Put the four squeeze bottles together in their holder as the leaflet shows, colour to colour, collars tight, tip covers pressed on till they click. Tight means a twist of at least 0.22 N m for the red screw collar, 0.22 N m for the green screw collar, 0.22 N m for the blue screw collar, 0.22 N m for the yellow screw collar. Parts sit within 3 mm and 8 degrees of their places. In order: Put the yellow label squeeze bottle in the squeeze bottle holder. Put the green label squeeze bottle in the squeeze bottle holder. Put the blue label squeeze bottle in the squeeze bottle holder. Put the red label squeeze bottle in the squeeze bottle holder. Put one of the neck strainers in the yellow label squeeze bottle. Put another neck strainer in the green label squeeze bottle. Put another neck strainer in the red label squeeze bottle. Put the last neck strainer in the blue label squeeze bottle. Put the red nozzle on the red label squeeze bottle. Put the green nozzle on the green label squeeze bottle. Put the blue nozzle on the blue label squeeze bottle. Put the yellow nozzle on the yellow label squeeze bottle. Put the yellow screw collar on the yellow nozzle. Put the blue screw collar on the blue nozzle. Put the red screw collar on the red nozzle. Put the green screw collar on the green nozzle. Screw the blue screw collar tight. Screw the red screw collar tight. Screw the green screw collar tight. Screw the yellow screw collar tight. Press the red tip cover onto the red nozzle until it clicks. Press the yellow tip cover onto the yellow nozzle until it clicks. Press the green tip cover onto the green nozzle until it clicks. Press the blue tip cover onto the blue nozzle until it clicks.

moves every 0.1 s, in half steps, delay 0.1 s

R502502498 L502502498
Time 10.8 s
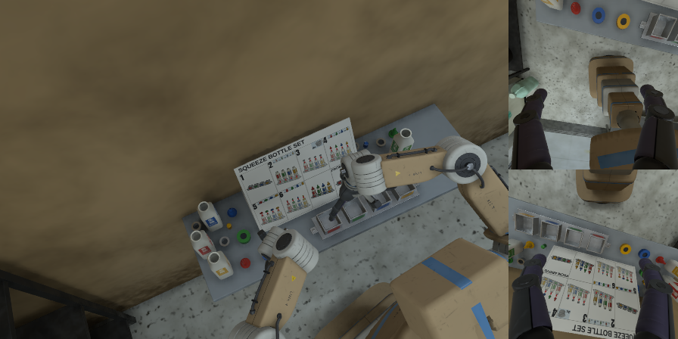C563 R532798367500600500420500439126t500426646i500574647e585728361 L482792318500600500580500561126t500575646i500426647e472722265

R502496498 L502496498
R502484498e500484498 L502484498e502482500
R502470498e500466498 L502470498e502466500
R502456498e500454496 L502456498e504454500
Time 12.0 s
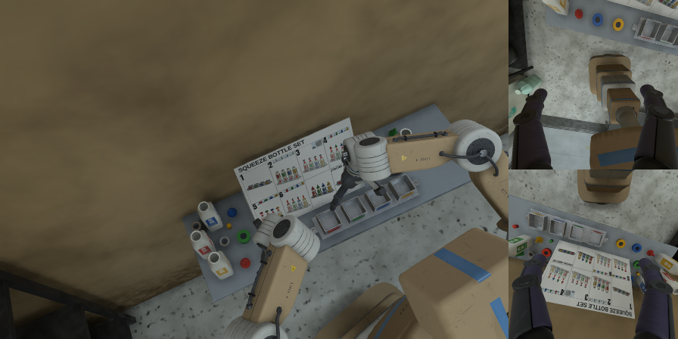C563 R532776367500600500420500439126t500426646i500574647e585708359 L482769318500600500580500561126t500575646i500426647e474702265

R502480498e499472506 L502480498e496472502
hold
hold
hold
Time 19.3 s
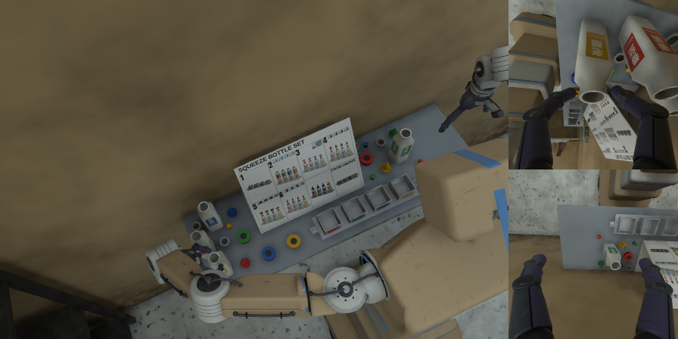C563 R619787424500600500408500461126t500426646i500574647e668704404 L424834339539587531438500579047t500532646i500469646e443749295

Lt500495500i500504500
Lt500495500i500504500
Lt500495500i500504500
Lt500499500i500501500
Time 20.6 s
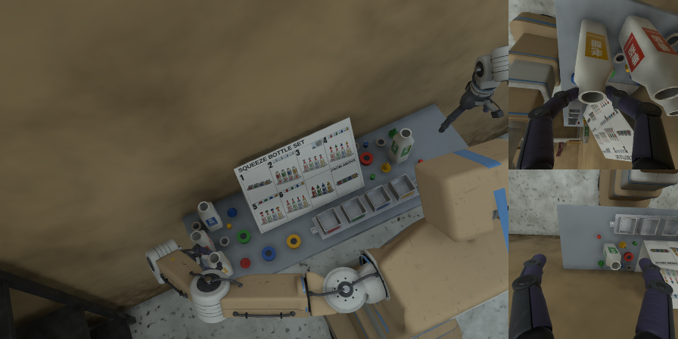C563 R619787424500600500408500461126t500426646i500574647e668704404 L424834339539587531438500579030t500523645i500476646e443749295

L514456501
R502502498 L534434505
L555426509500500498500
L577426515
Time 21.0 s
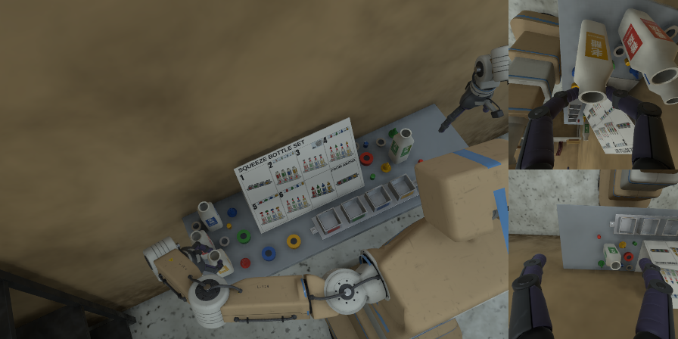C563 R619787424500600500408500461126t500426646i500574647e668704404 L427826340538587531438499578030t500523645i500476646e443746290

L590434522
L602448529
L605464533500500498500
L607480540
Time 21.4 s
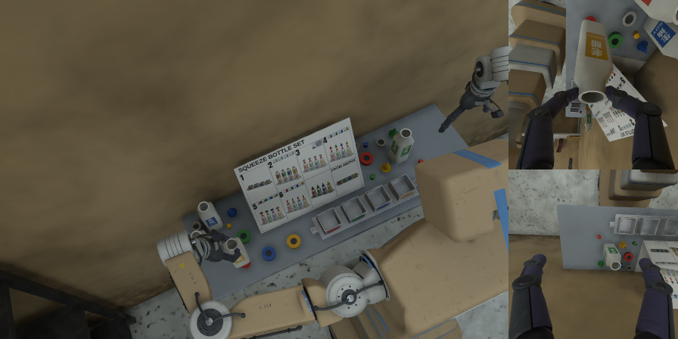C563 R619787424500600500408500461126t500426646i500574647e668704404 L444813345538587531438499578030t500523645i500476646e445746278

L609492544
L608500546
L610504546
L610506546
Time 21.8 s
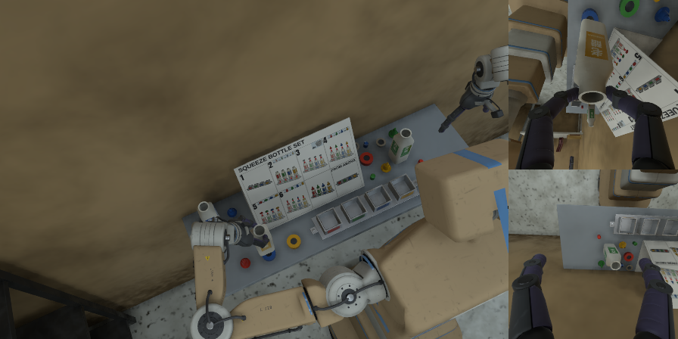C563 R619787424500600500408500461126t500426646i500574647e668704404 L466810354538587531438499578030t500523645i500476646e445745279

L612508546
L610506546502498498500
L612504546e498472586
L611502544
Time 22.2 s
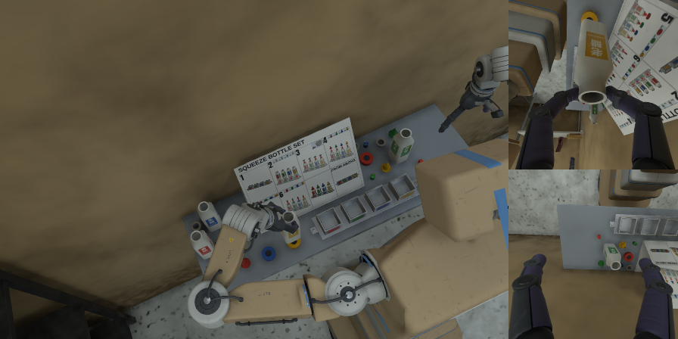C563 R619787424500600500408500461126t500426646i500574647e668704404 L488811364538587531437499578030t500523645i500476646e444742291

R502502498 L611502544
L611502544500500496500
L613504544
L613504544
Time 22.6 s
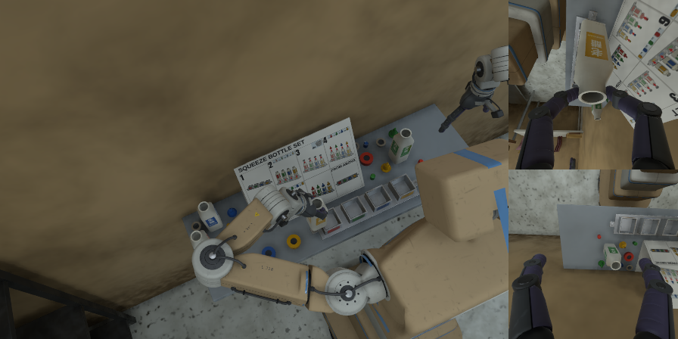C563 R619788424500600500408500461126t500426646i500574647e668704404 L510811373538587531437499578030t500523645i500476646e446737314

L613504544e567482622
L613506544500498498500
L609506544
L611506544
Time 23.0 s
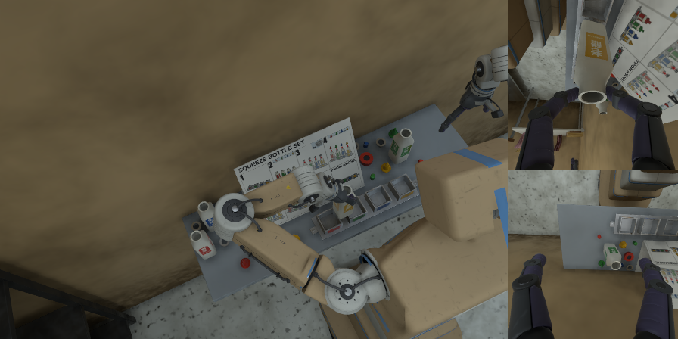C563 R619788424500600500408500461126t500426646i500574647e668704404 L532812383538587531437500578030t500523645i500476646e459734339

L611506544
L611506544
L611506544e609502564
L607506544e608502552
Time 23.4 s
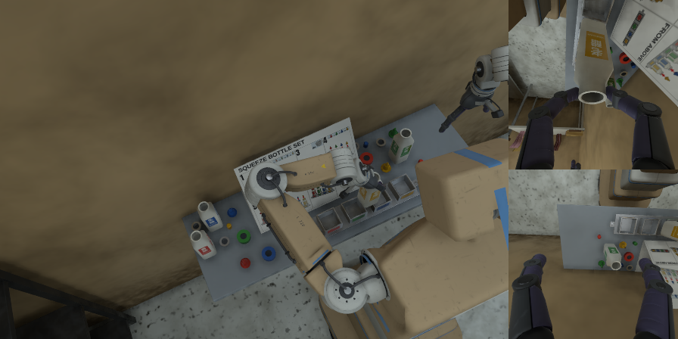C563 R619788424500600500408500461126t500426646i500574647e668704404 L555813393538587531437500577030t500523645i500476646e479734357

L605508543e605506541
L597510539e598510531
L585514534502498500500
L562520524
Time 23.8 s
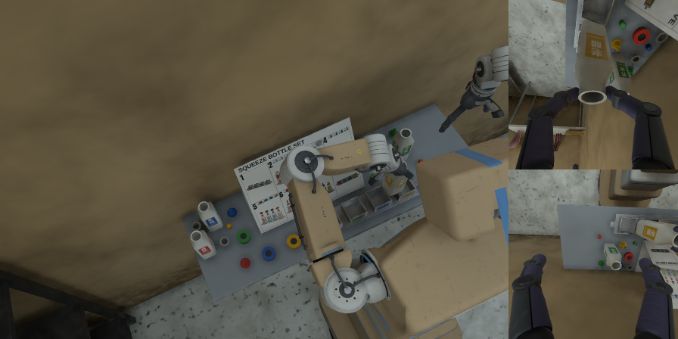C563 R619788424500600500408500461126t500426646i500574647e668704404 L576814402538587531437500577030t500523645i500476646e500735366

L537520513
L518514506
hold
hold
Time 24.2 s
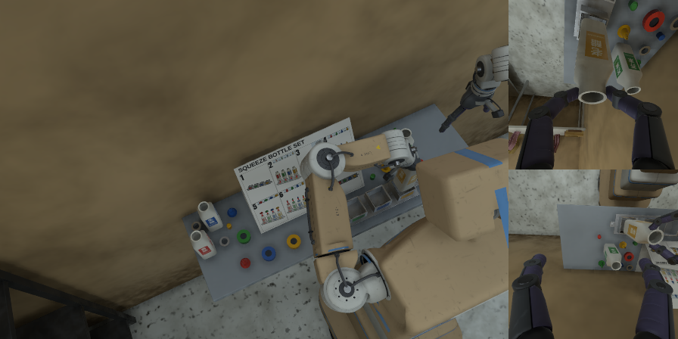C563 R619788424500600500408500461126t500426646i500574647e668704404 L585818406538587532436500577030t500523645i500476646e510738368

hold
hold
L498502496
L496502496
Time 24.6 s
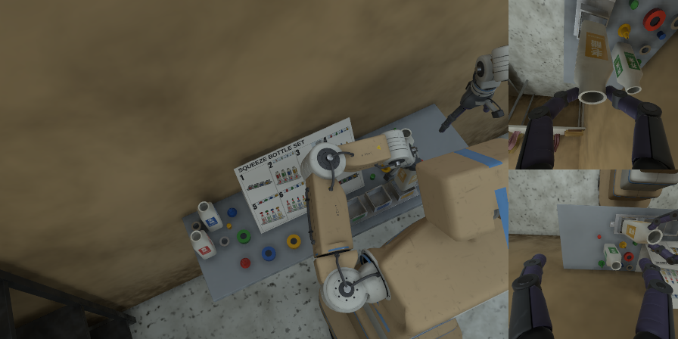C563 R619788424500600500408500461126t500426646i500574647e668704404 L585818406538587532436500577030t500523645i500476646e510738368

L496502496
hold
hold
hold
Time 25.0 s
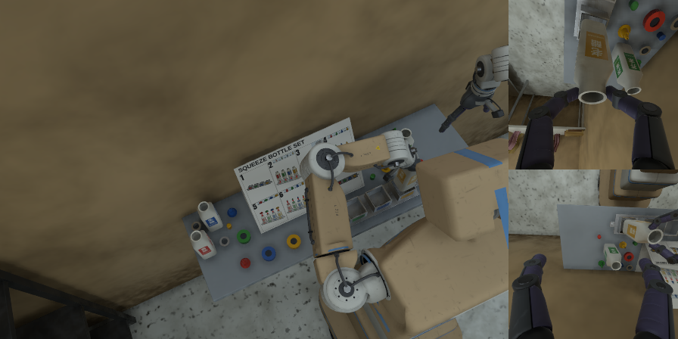C563 R619788424500600500408500461126t500426646i500574647e668704404 L585818406538587532436500577030t500523645i500476646e510739368

L498510496500502498500
L498520496500502496500
L498530496
L500536498
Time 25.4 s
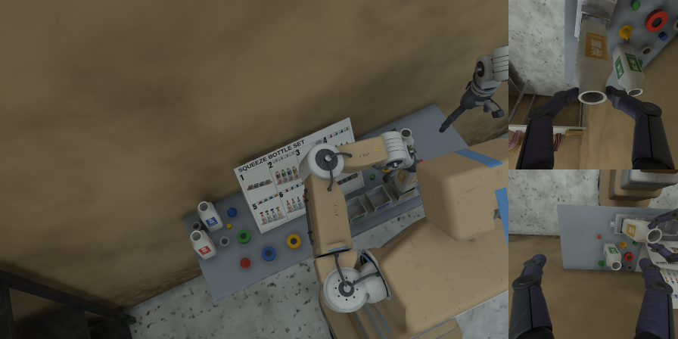C563 R619788424500600500408500461126t500426646i500574647e668704404 L585820406539586532437501577030t500523645i500476646e509740368

L500542496
L498542498
L500538498
L498532496
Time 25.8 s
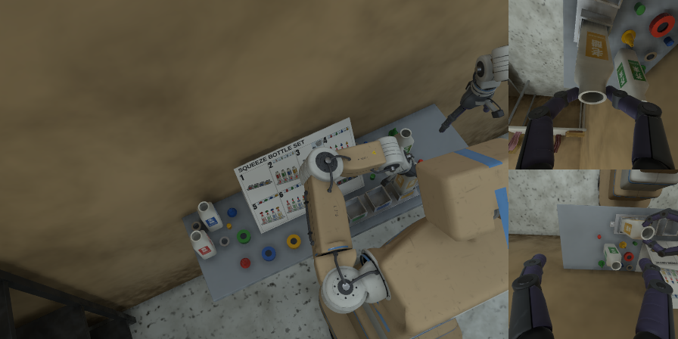C563 R619788424500600500408500461126t500426646i500574647e668704404 L585829406540586532437501577030t500523645i500476646e510747368

L500522496
L498516498t500483494i500526490
L498508498t500494499i500509498
Lt500501500i500499500
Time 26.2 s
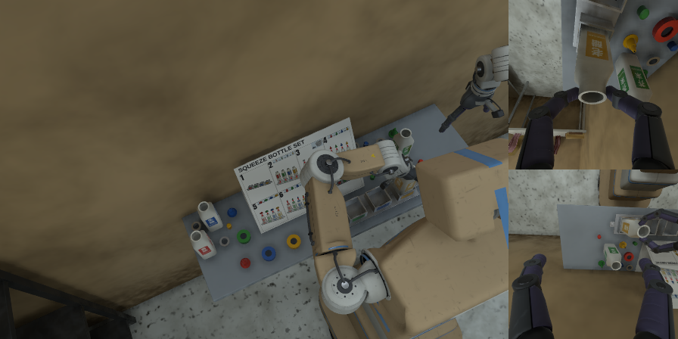C563 R619788424500600500408500461126t500426646i500574647e668704404 L585833406540586532437501577030t500523645i500476646e510750368

Lt500503500i500497500
Lt500505500i500495500
Lt500506500i500495500
Lt500505500
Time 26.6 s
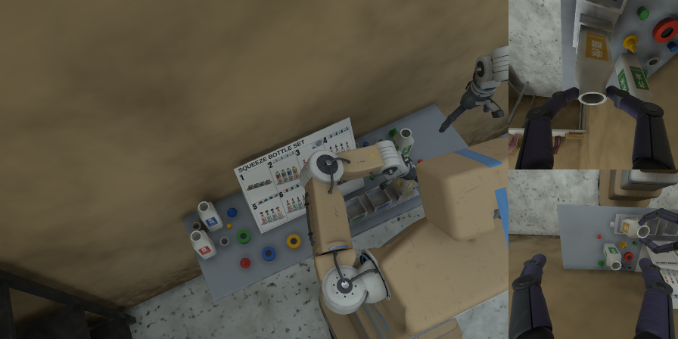C563 R619788424500600500408500461126t500426646i500574647e668704404 L585833406540586532437501577037t500526646i500473646e510750368

Li500498500
Lt500501500
hold
hold
R486516505502494502500t500512500i500488500 L500484498
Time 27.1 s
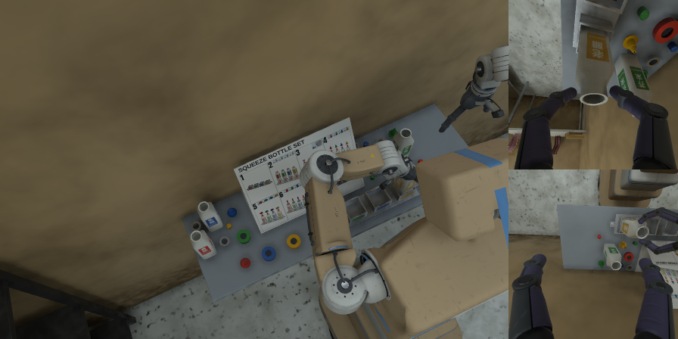C563 R619788424500600500408500461126t500426646i500574647e668704404 L585833406540586532437501577045t500531646i500469646e510750368

R473532512503486506500 L498468496
R460546519505478510500t500511500i500489500 L483462492500500502500
R456550522507472513500t500507499i500490499 L467462485498500504500
R456550522509468513500t500506500i500489500e487540531 L438468474495500506500e453456490
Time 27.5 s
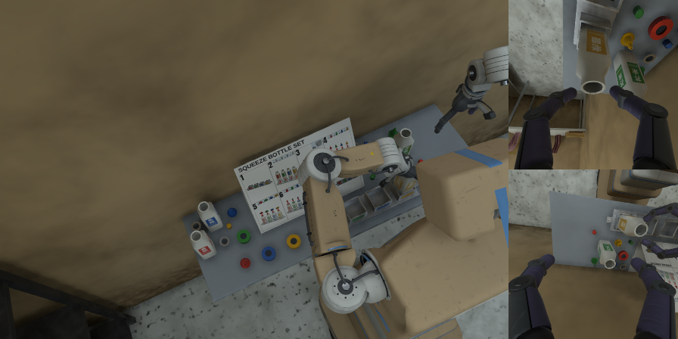C563 R613795427495600502413497451106t500438646i500561647e666707408 L583827405539586532437500577045t500531646i500469646e508746368

R456550520511466513500t500505500i500489500 L415474464493500507500
R458548520511466513500t500506500i500488500 L397480459491502511500
R460546521511468513500t500507500i500489500 L393482456489502513500
R462546519513468513500t500508500i500489500 L393482456489500513500
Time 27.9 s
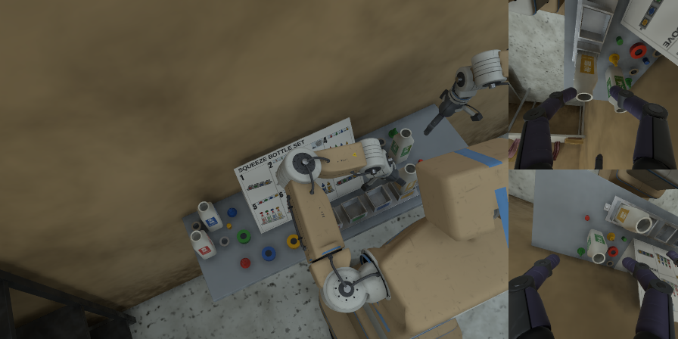C563 R604804432486599505428493431085t500446646i500547647e663715413 L565821398534590528437500578045t500531646i500469646e496738365

R460546519513468513500t500508500i500488500 L393482456489500513500e433460462
R460548519515468511500t500508500i500495500 L393484456487500515500
R460550521515468511500t500508500i500495500 L393484456487500515500
R462554521515470511500t500508500e490552519 L393484456487500515500
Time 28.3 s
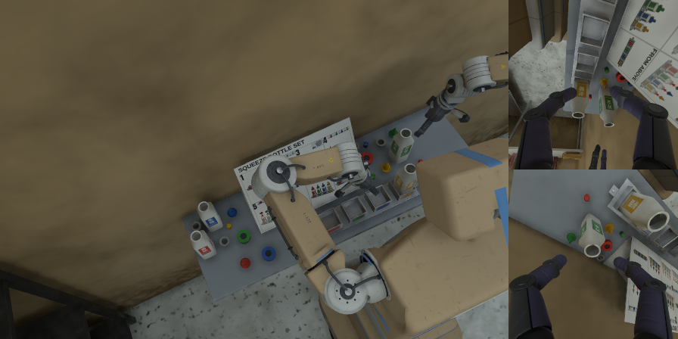C563 R594815437475596510448496414063t500457646i500537647e659723418 L540817388524595520437500577045t500531646i500469646e478729355

R464556519513474509500t500501500i500498500e490556519 L391484456487500515500
R477548512511482507500t500505499i500489498e491544513 L393486456486500517500
R488536505508488505500t500505500i500497500e499522506 L395486457487502515500
R496522500t500505500 L394484454487502515500
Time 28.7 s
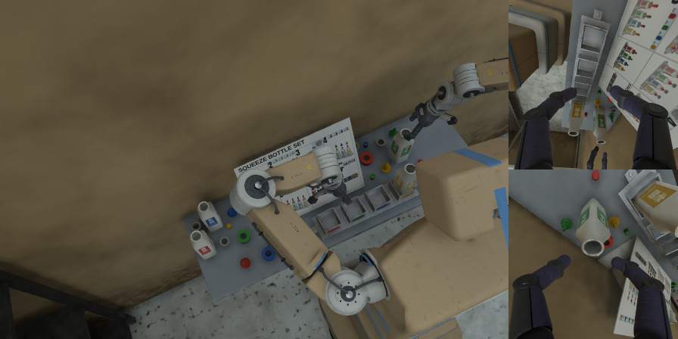C563 R589824441469594512461499408053t500462646i500531646e657731421 L521814380515598513437500577045t500531646i500469646e469725347

R500508498502498502500t500501500i500502500 L393484456489500515500
Rt500503500i500501500 L393486456489500515500e465480443
Ri500501500 L397486457489500513500e469482441
L403486461491500511500e473488445
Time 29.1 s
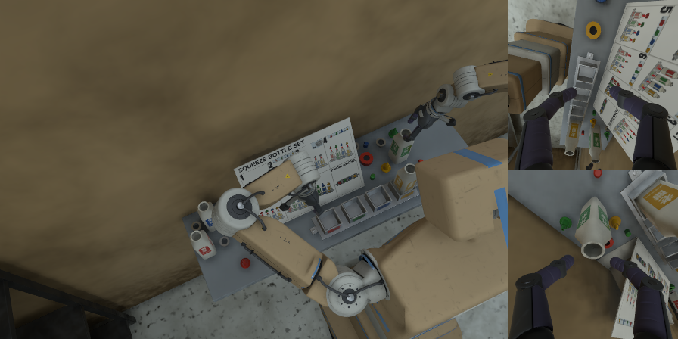C563 R589826441468594513463500407048t500467646i500531646e657733421 L496810370505600504437500578045t500531646i500469646e459720331

L415488464493500509500e476494450
L436492472493500507500
L456496480
L477496490
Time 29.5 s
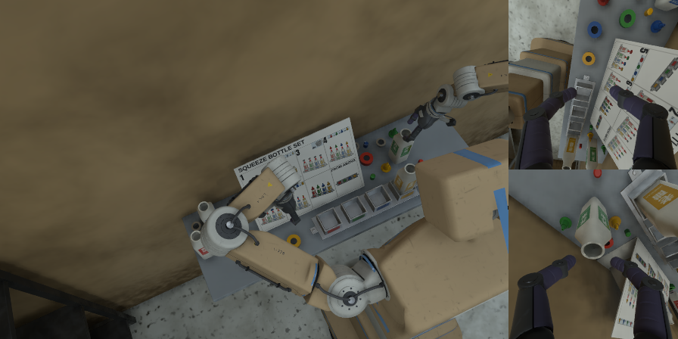C563 R589826441468594513462500407048t500468646i500532647e658733421 L483807365501600501437500578045t500531646i500469646e455720323

L492500495
hold
hold
hold
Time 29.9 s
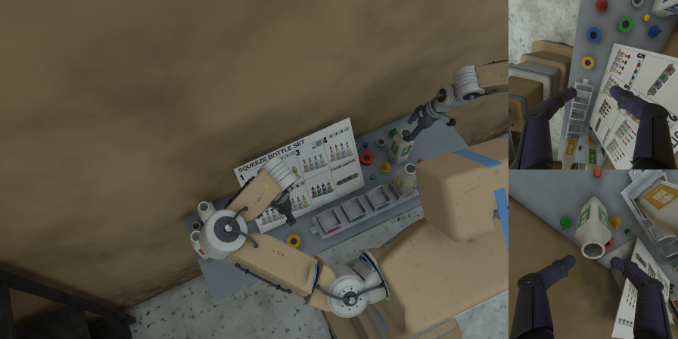C563 R589826441468594513462500407048t500468646i500532647e658733421 L481807364501600500437500578045t500531646i500469646e454720321

hold
R498500498 L502502498
hold
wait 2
R502514500
